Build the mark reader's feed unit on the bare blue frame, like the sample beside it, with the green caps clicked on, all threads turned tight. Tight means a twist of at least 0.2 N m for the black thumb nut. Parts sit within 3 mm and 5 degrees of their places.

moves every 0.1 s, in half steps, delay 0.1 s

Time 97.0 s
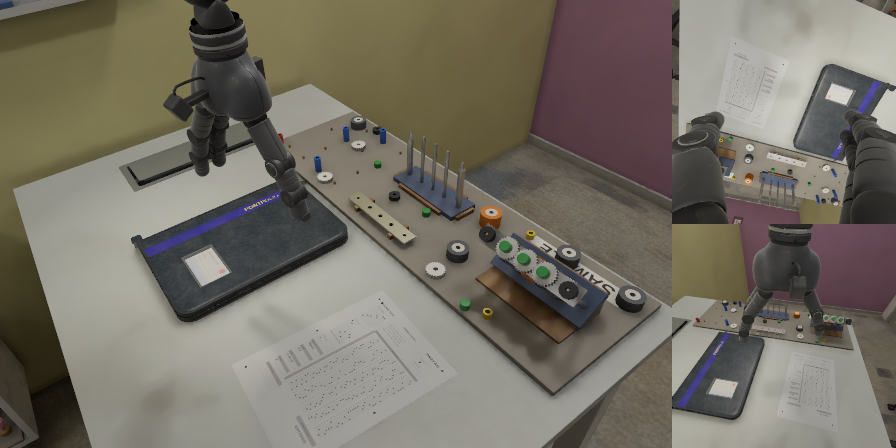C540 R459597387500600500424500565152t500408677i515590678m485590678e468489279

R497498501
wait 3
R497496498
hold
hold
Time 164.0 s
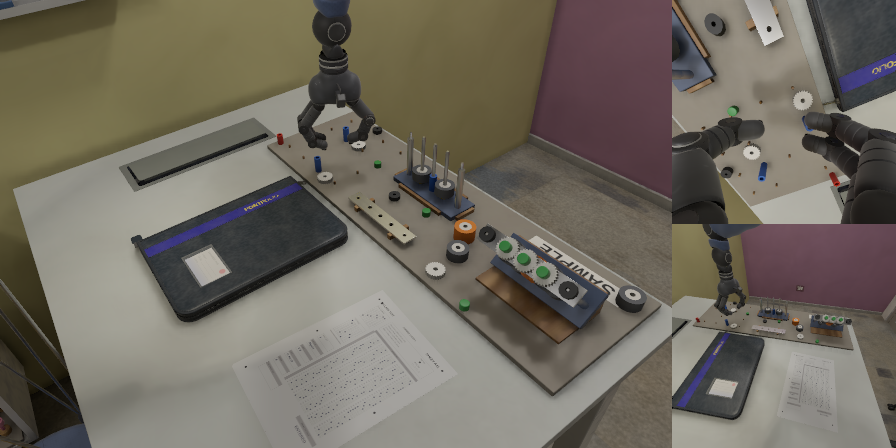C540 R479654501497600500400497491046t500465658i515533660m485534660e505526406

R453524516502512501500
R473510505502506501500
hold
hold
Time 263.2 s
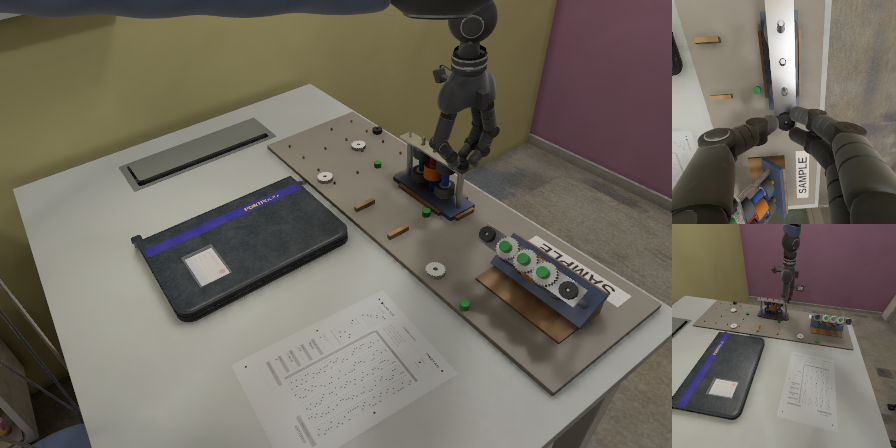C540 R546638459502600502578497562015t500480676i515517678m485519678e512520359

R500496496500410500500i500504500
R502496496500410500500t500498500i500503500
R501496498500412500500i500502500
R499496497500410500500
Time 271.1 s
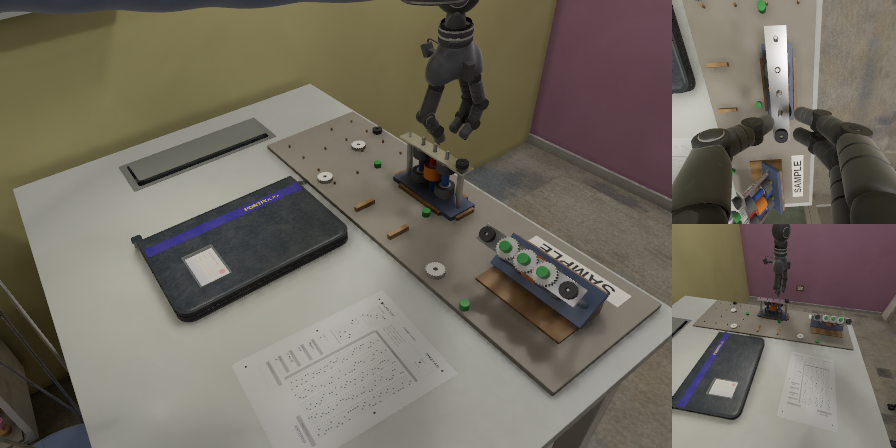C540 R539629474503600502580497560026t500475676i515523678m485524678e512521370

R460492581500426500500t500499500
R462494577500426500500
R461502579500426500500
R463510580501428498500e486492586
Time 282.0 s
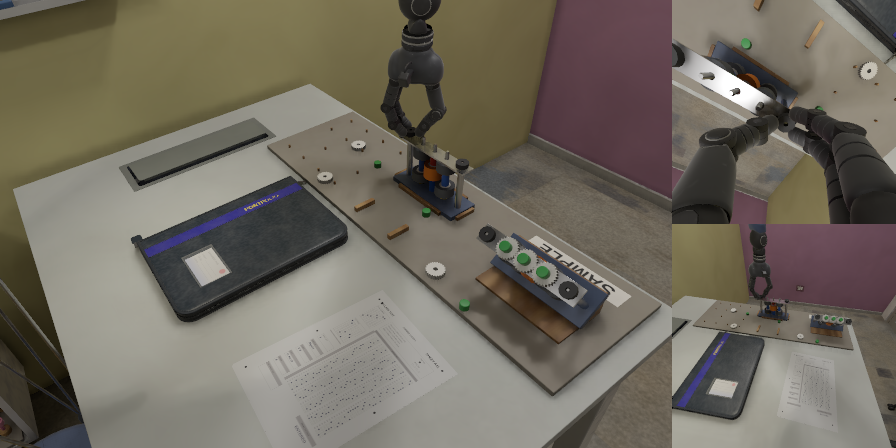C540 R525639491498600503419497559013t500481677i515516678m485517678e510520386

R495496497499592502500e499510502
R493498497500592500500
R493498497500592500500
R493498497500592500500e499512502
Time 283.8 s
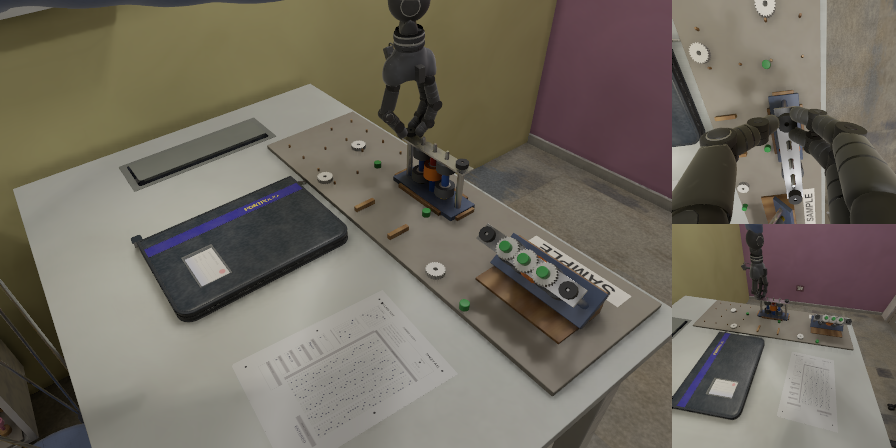C540 R523639491503600502591497542013t500482677i515517678m485518678e510525386

R497490496500434500500t500497500i500503500m500503500e501490503
R499490497500414500500t500496500i500503500m500504500e500486500
R499490497500408500500
R499494497500408500500
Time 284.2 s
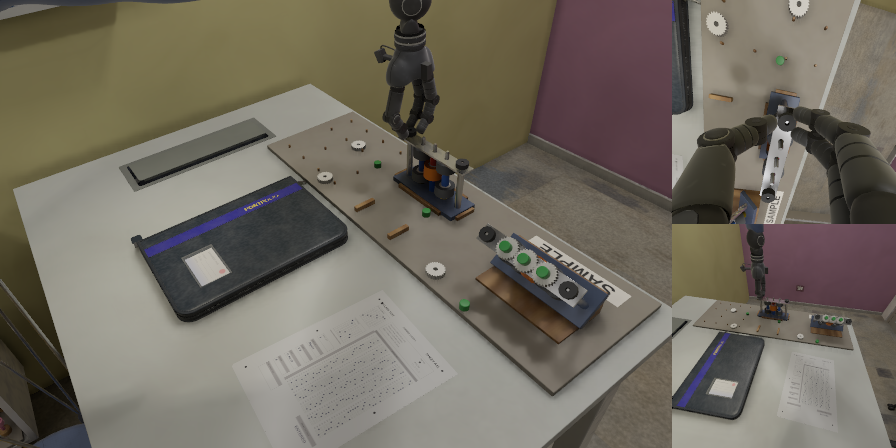C540 R524638491502600503559497581021t500478677i515521678m485522678e510523385

R502498496500408500500m500499500
R502496496500410500500m500499500
R501496498500410500500e498494508
R500496500500410500500
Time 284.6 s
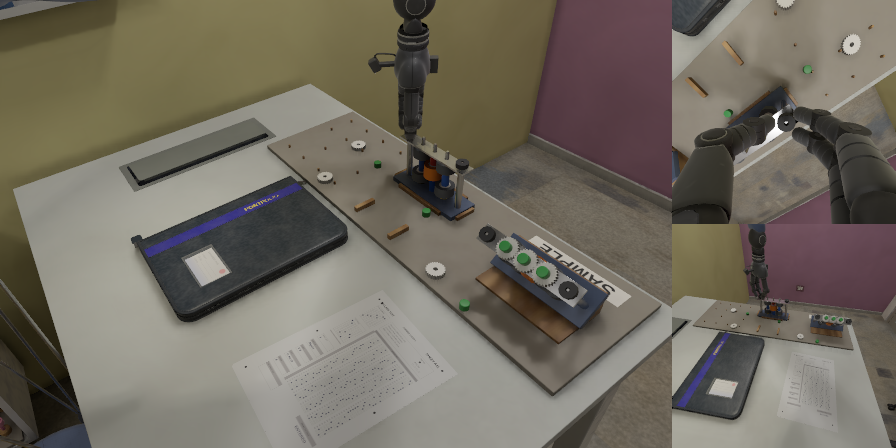C540 R524638490499600503492497600022t500477677i515522678m485522678e510522385

R500494500501410498500
R500494500501410498500e499490517
R500496500500410500500
R499496502500408500500
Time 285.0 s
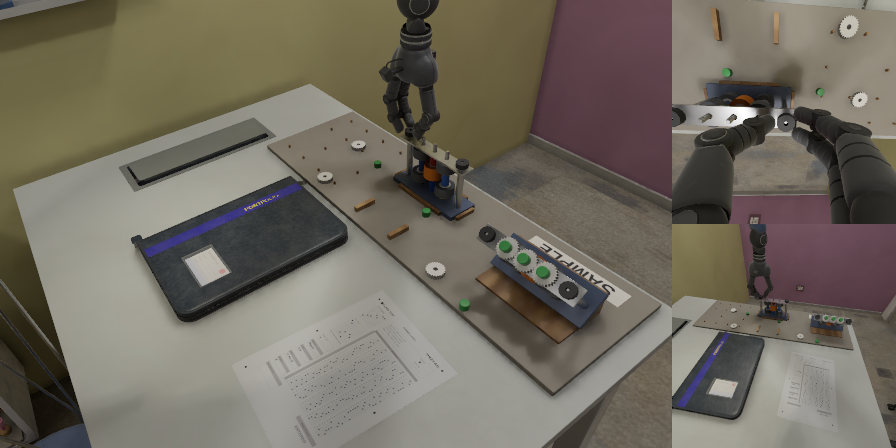C540 R525637491498600503430497571022t500477677i515522678m485522678e510519386

R499498502500406500500
R499496502501406498500e497490521
R497496501501406498500
R496494500498406499500
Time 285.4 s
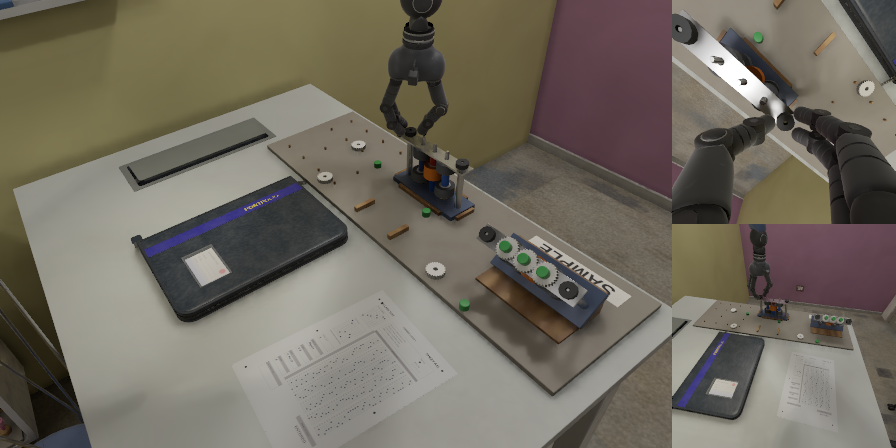C540 R525638491497600501400497507022t500477677i515522678m485522678e510517389

R497496501498404499500
R497496501500404500500
R496498500500404500500
R496496500501406498500
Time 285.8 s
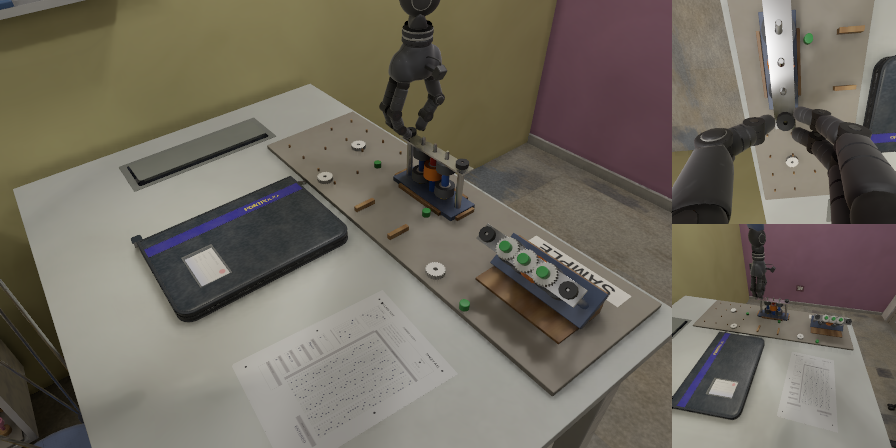C540 R525638492497600498421497439022t500477677i515522678m485522678e509516392

R496496500501406498500
R494496499500406500500e496480518
R494496499500406500500
R496494500500404500500
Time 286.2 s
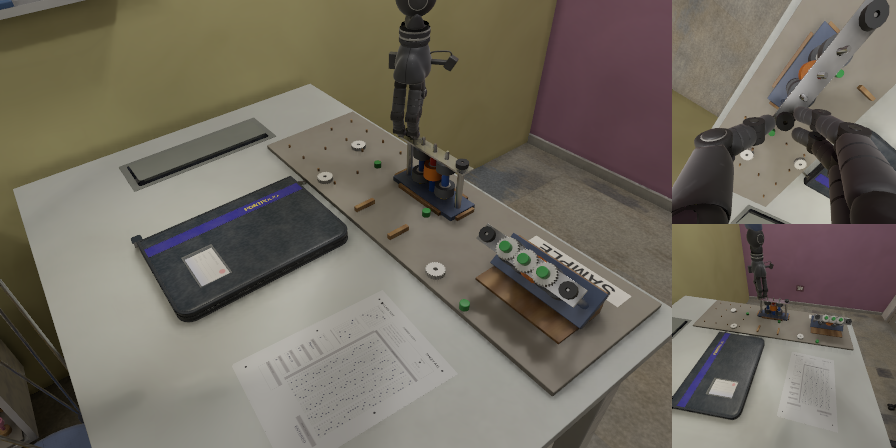C540 R524638492499600498483498402022t500477677i515522678m485522678e509512394

R496496498500402500500
R495496497501400498500e498486510
R495496497501400498500
R495500497500404500500
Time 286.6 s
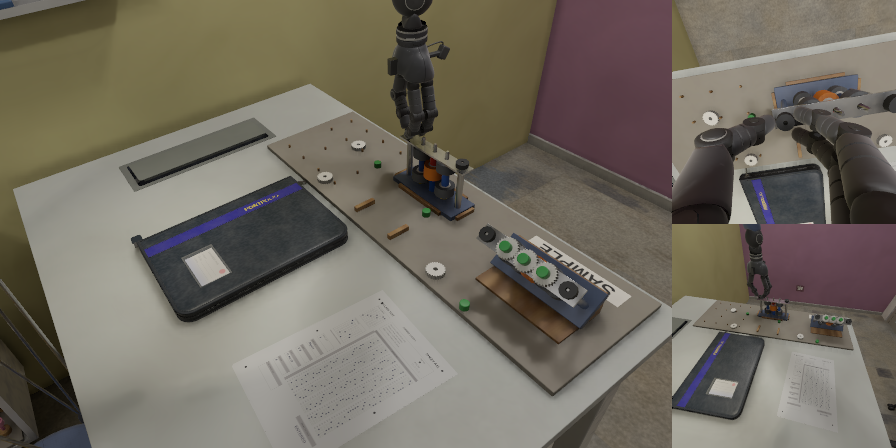C540 R524637492502600498555498417022t500477677i515522678m485522678e509508394

R495506496498404499500
R496500498500428500500
R497498496500466500500
R497496496
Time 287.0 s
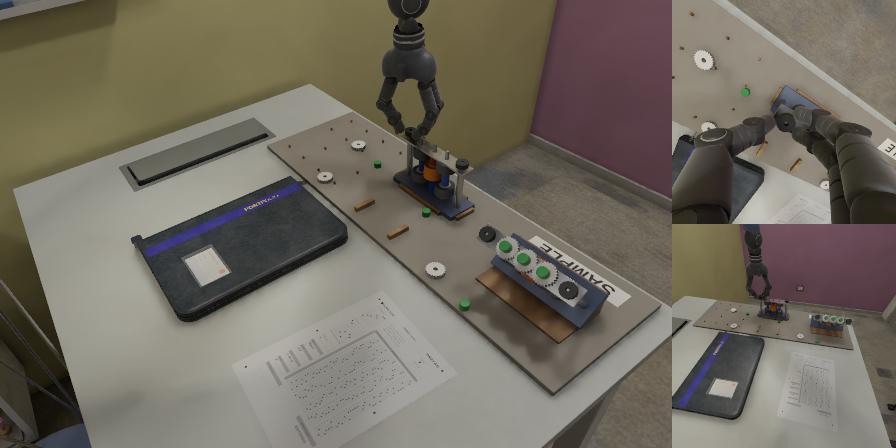C540 R523639492503600499593497463022t500477677i515522678m485522678e509507394

hold
hold
Rt500506500i500494500m500495500
hold
Rt500506500m500495500
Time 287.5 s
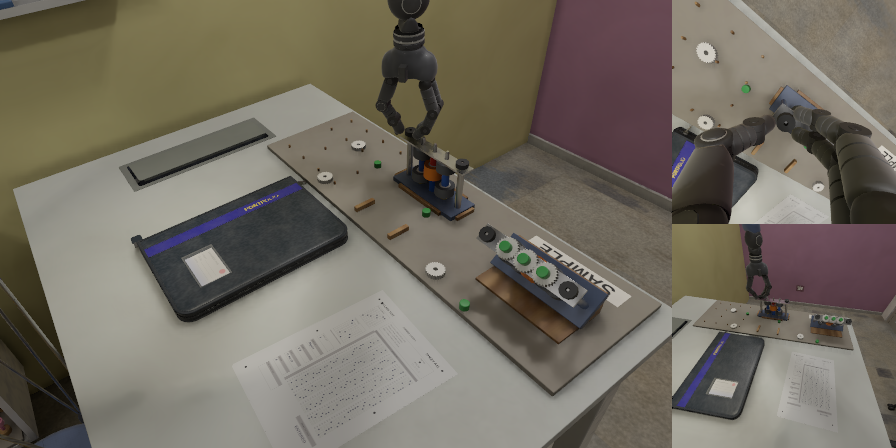C540 R523639491503600499593497464018t500479677i515520678m485520678e509507394

Rt500501499i500499499m500495500
Rt500504498i500497498m500498499
Rt500508497i500494498m500496498
Rt500511496i500492497m500495497
Rt500509497i500493498m500496498
R498494499500522500500
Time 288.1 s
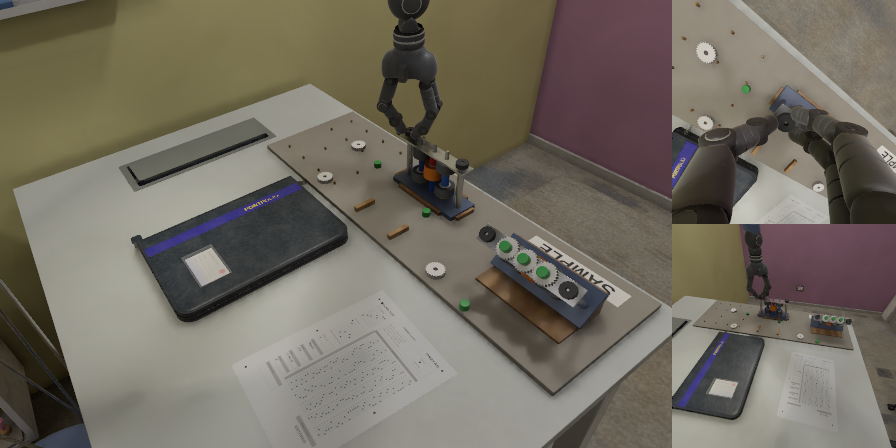C540 R523639492503600499593497464013t500482677i515518678m485517678e509507394

R500494500500562500500
R500496500501588498500m500495499
R500496500501596498500t500509497
R500494500502598501500t500510496i500492497m500494498
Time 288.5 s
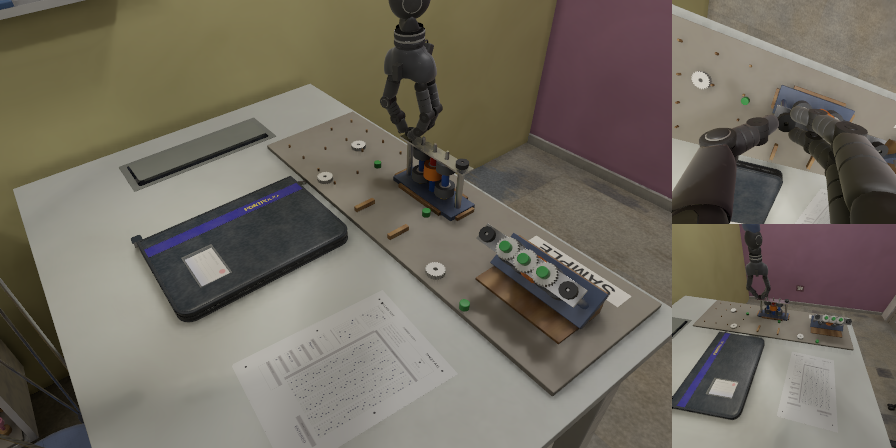C540 R524639492502600498565497424013t500481677i515517678m485517678e509511394

R501496498502600501500t500511495m500493497
R501496498500598500500t500511496e498510510
R501496498500598500500
R501494498500596500500m500494498
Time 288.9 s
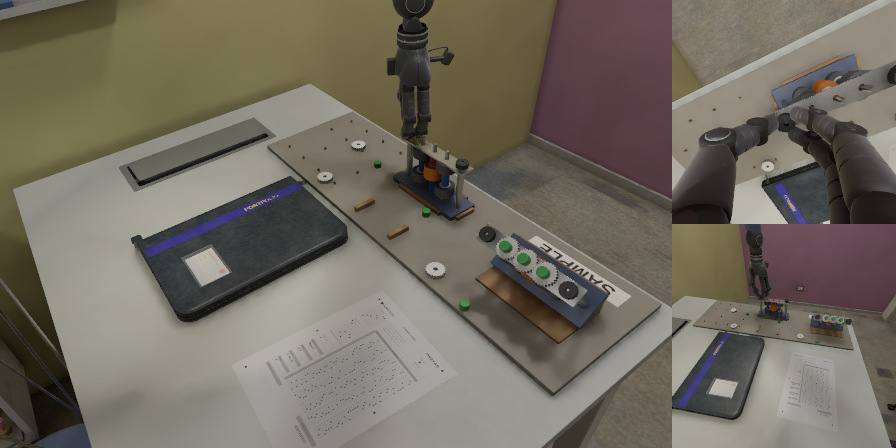C540 R524639492500600498494498400013t500482677i515517678m485517677e509513394

R500496496500596500500
R500496496500594500500e499510502
R500496496500594500500
R498496495500594500500
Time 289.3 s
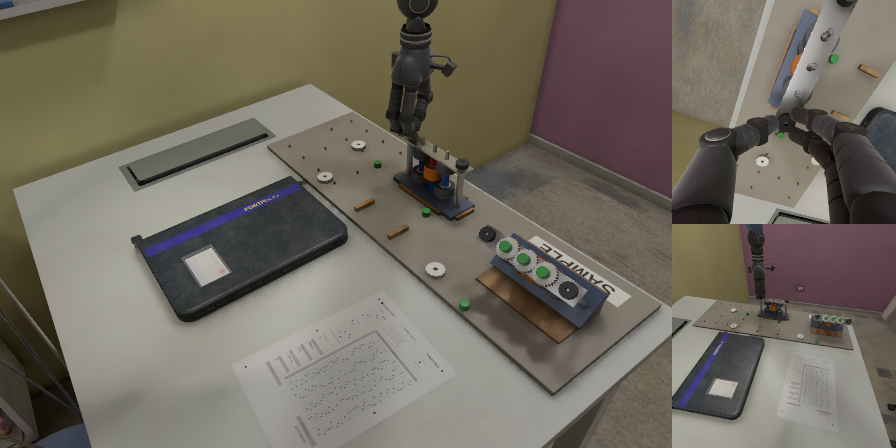C540 R525639492498600499429497430013t500482677i515517678m485517678e509516392

R498496495500594500500
R496496494500594500500
R496496494500594500500e501514494
R496496494500594500500
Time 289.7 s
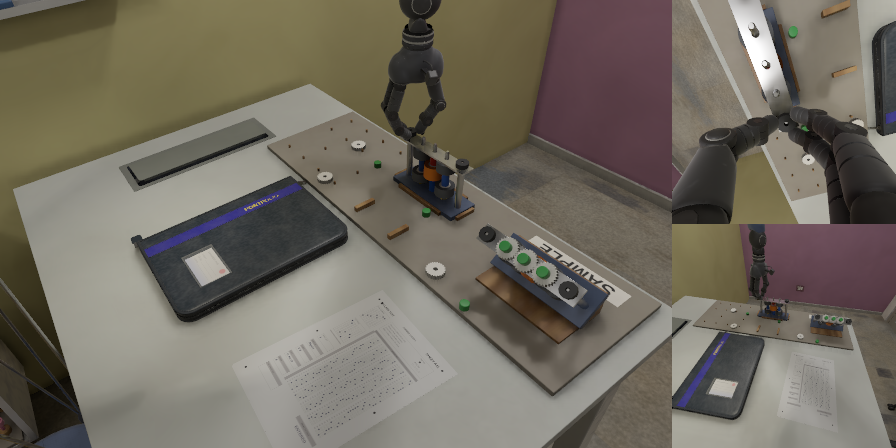C540 R525639491497600500400497495013t500482677i515517678m485517678e510519389

R494496495500596500500
R494496495500596500500e499510493
R494496495502592501500e502506496
R493496497502590501500
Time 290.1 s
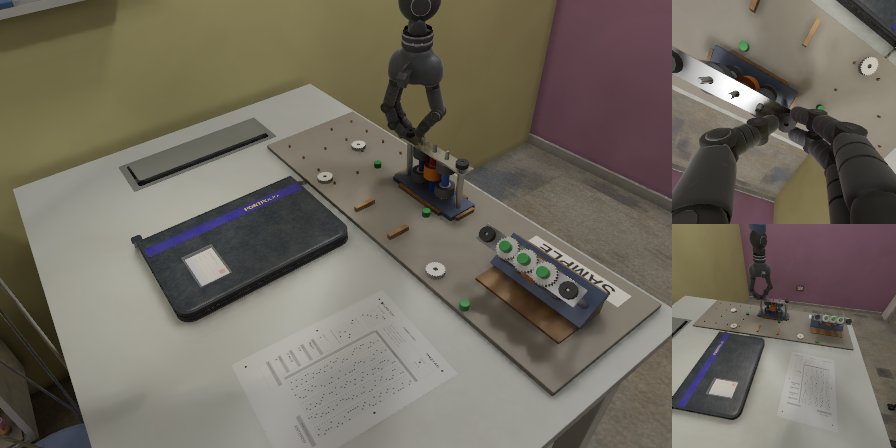C540 R525639491498600502423497563013t500482677i515517678m485517678e510520386

R493496497499590502500
R493498497499590502500
R492496498500590500500
R492496498500590500500e498508504
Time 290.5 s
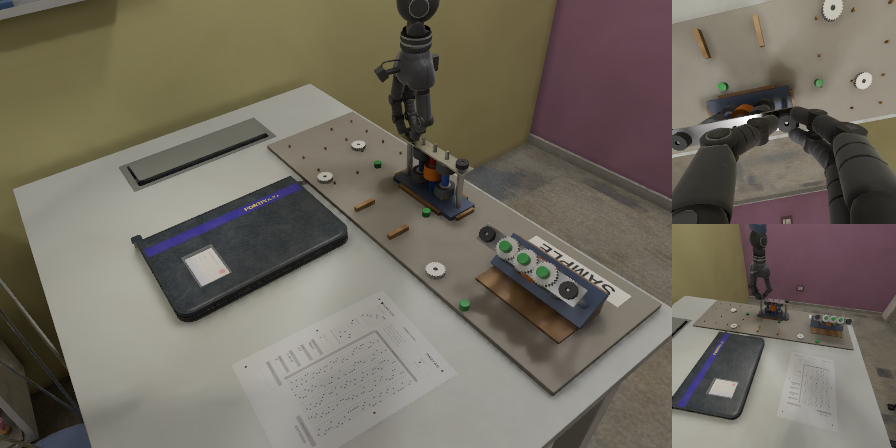C540 R525639490499600503481497598013t500482677i515517678m485517678e510523384

R494498499500590500500e497506505
R493498501500592500500
R493496501500590500500
R493498501500590500500
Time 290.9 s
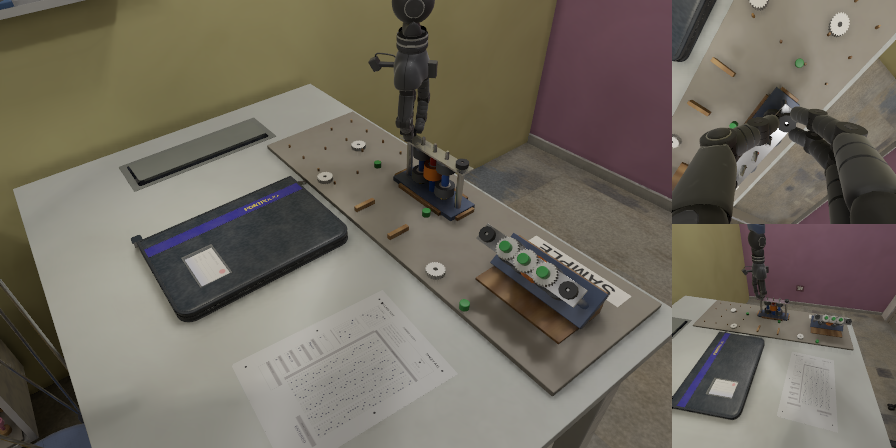C540 R524639490502600503549497587013t500482677i515517678m485517678e510525385

R493498501500590500500e497506512
R496496500500576500500
R496498500500540500500
R496498498500512500500
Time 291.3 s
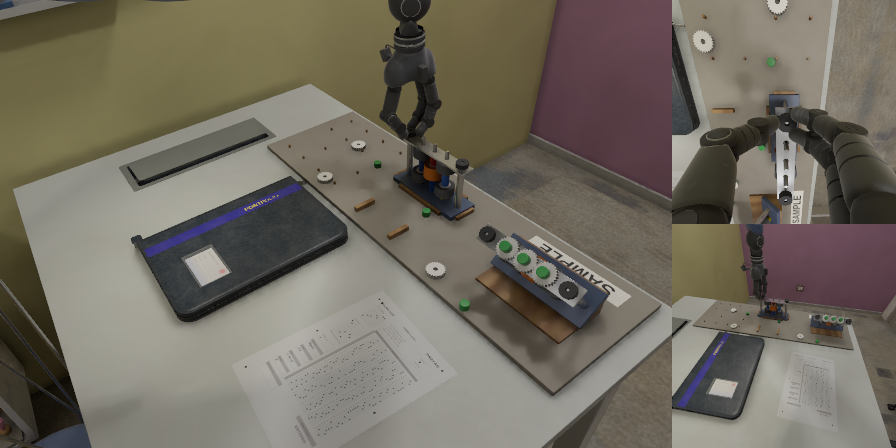C540 R523639491503600501590497544013t500483677i515518678m485517678e510525386

hold
hold
R496496498t500506498i500495499m500495499
R496494498500492500500t500501500i500499500m500499500
R496490498500458500500t500499500i500501500m500501500
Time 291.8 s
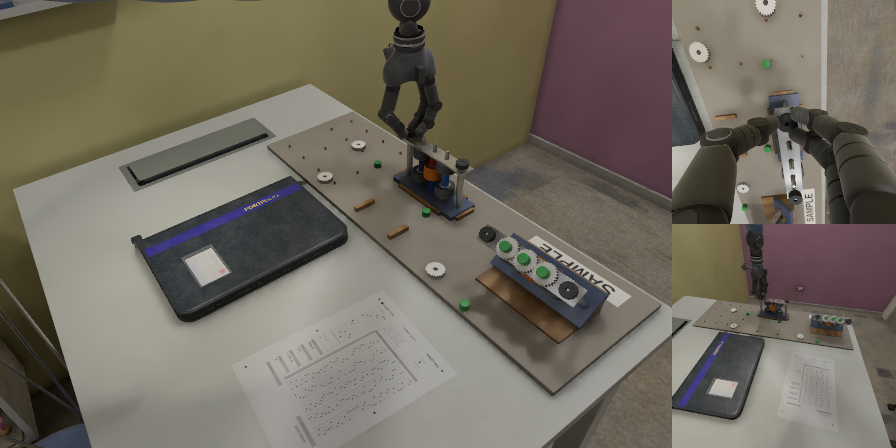C540 R523639491503600501590497543013t500482677i515518678m485518678e510525386

R499488497500424500500t500497500i500502500m500502500
R499490497500410500500t500496499i500503499m500504499
R499492497500408500500e500492500
R499494497500408500500t500498500m500503500e500490504
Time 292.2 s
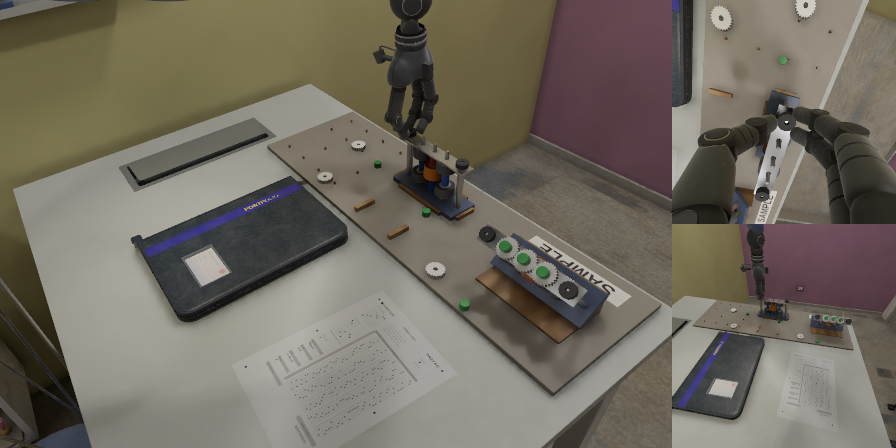C540 R524638491502600503553497585019t500479677i515521678m485521678e510524385

R501496498500410500500t500498500m500501500
R501496498500410500500
R501496498500408500500
R501496498500410500500e498490510
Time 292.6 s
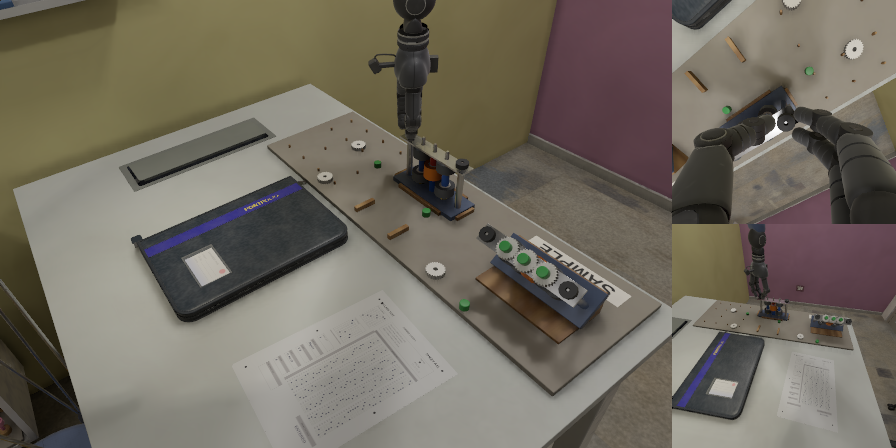C540 R524638491499600503485497599023t500477676i515522678m485522678e510522385

R501496498500410500500
R499496502500410500500
R499496502501410498500
R499496502501408498500
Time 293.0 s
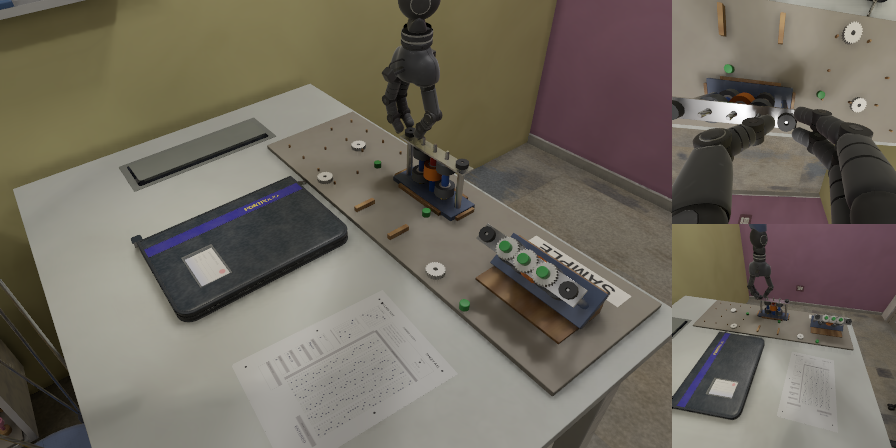C540 R525638491498600502425497566023t500477676i515522678m485522678e510520387

R497496501500406500500e497494521
R497496501500404500500
R499494502500406500500
R497496501500406500500e495488524
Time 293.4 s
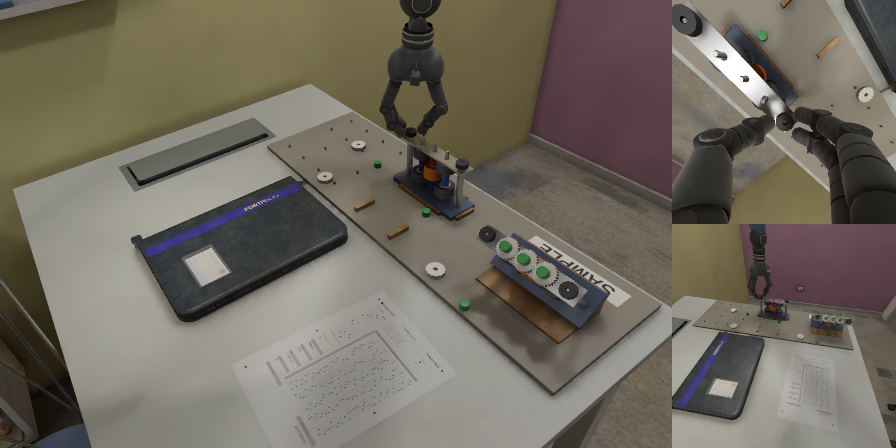C540 R525638491497600501400497500023t500477676i515522678m485522678e510518389

R497496501501406498500
R496496500499406497500
R494498499498406499500
R495496502500406500500
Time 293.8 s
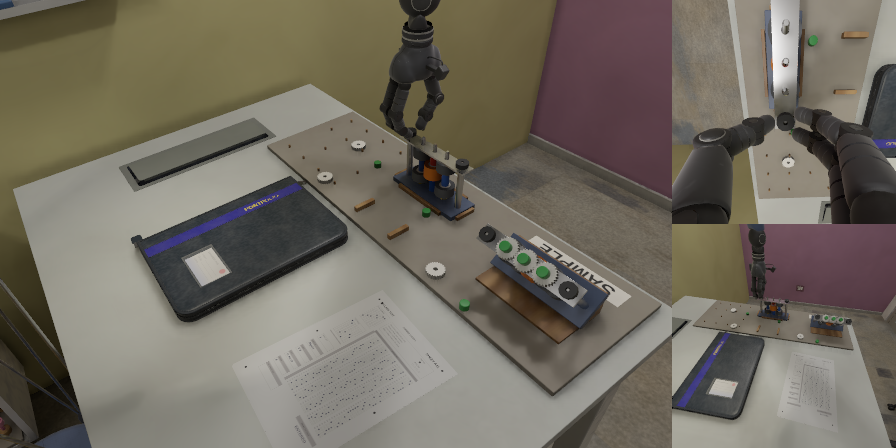C540 R525638492498600498425497433023t500477676i515522678m485522678e509516393

R497496501500406500500
R496496498501406498500
R495496497501404498500e499484511
R495496497500402500500
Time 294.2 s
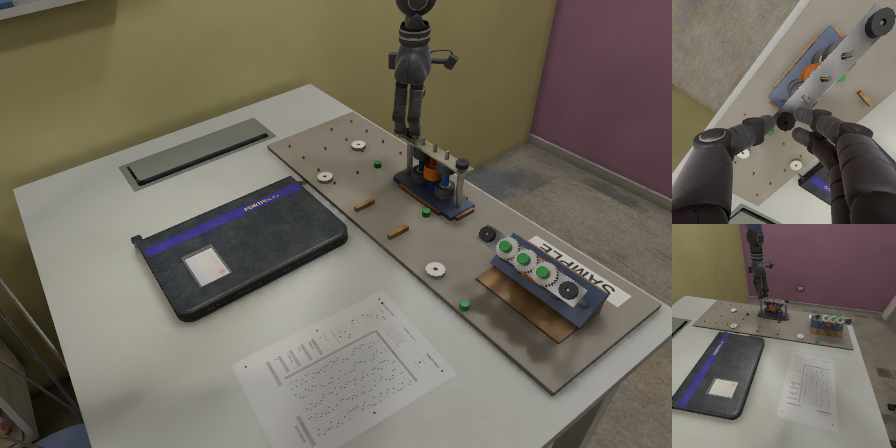C540 R524638492500600498489498401023t500477676i515522678m485522678e509513394

R494494499500402500500
R495496497498402499500
R495498497500402500500e499488506
R495500497500402500500
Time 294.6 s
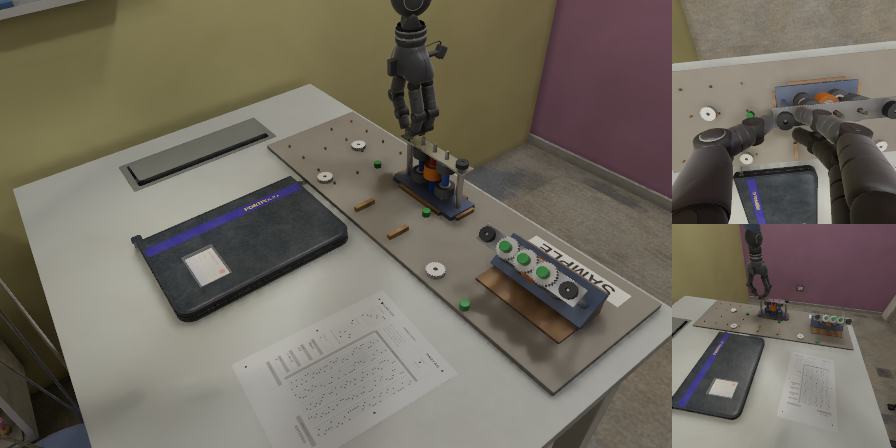C540 R524638492502600498560497420023t500477676i515522678m485522678e509510394

R497502496500410500500
R497500496500442500500
hold
hold
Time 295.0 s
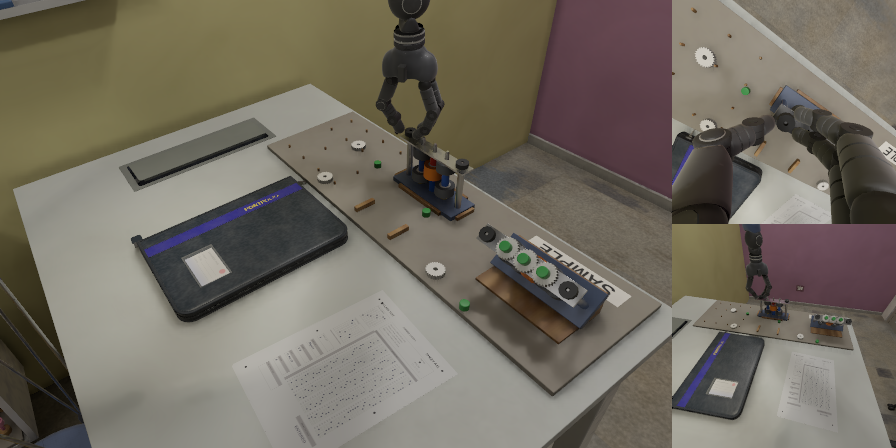C540 R523639492503600499593497463023t500477676i515522678m485522678e509508394

R498496499500500500500
hold
hold
Rt500503500i500498500m500498500
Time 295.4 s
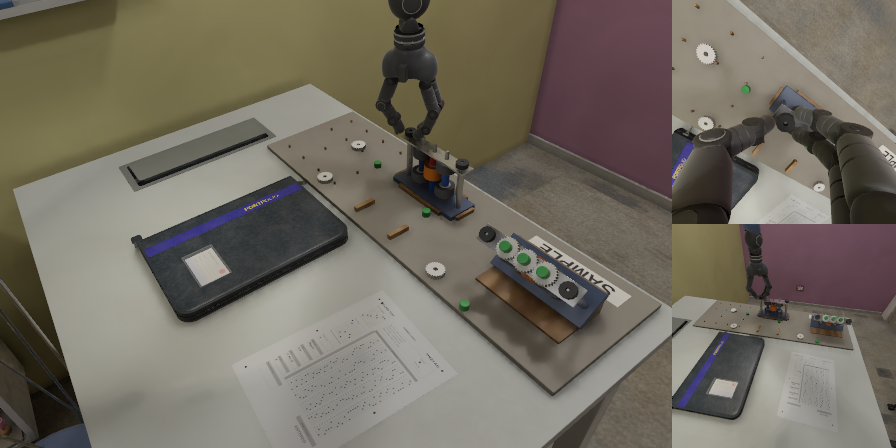C540 R523639492502600499593497463023t500477676i515522678m485522678e509508394

Rt500505500i500496500m500496500
hold
Rt500499500i500496500m500496500
Rt500499500i500496501m500496501
Rt500502499i500499500m500501500
Rt500507498i500497499m500498499
Rt500510496i500495497m500495497
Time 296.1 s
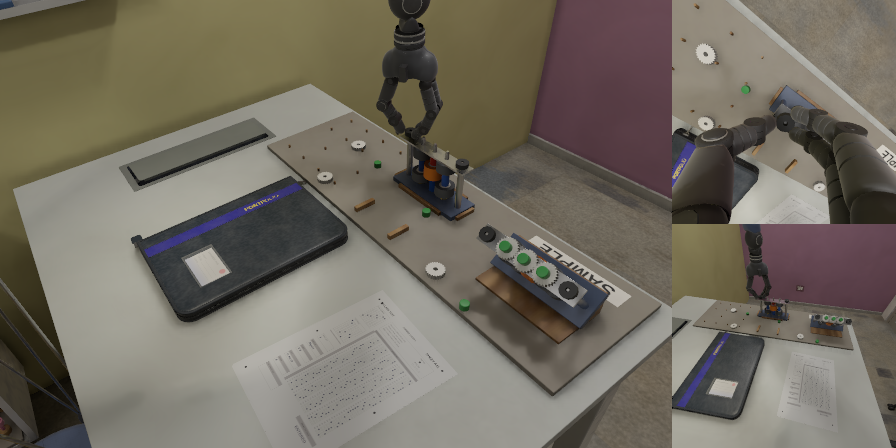C540 R524639492502600499593497463017t500479677i515518678m485518678e509508394

R496498498501504498500t500509497
R498496499501536498500t500509497m500494498
R498496499500574500500i500495498
R500496500502594501500
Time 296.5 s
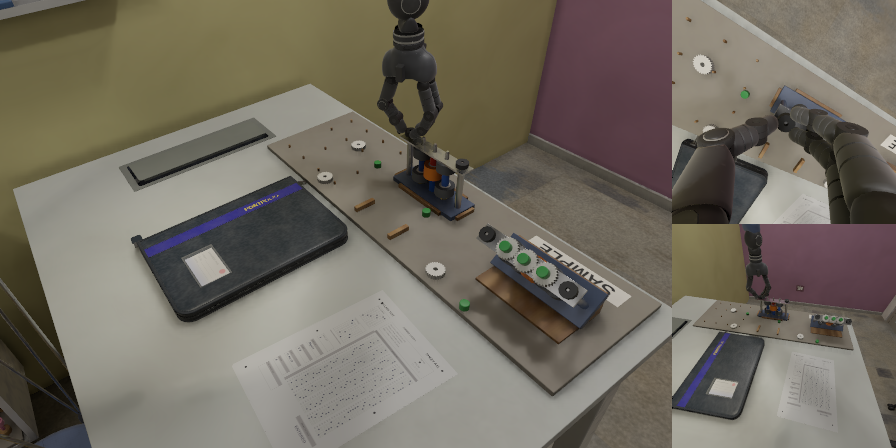C540 R523639492503600498579497438014t500481676i515517677m485518677e509510394

R500496500502598501500t500509497i500494498m500494498
R501496498500600500500e498508514
R501496498500600500500
R501496498500600500500
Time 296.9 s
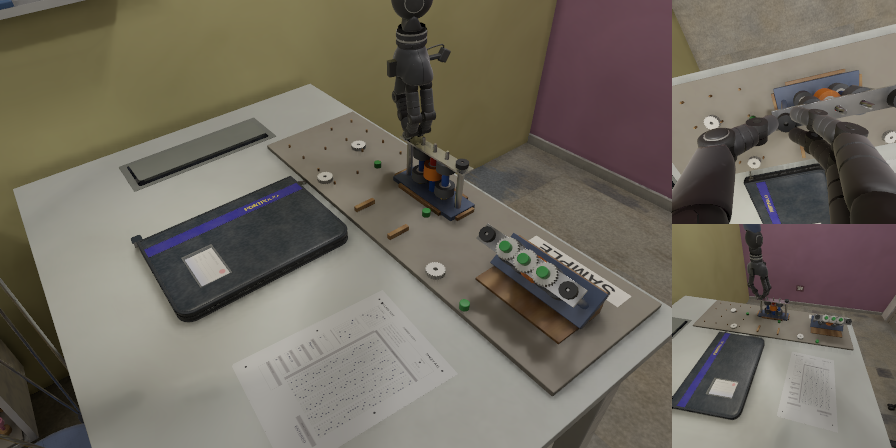C540 R524639492500600498514498401014t500481676i515517677m485518677e509512394

R499496497500598500500
R500496496500598500500
R500496496500596500500e499512502
R500498496500596500500
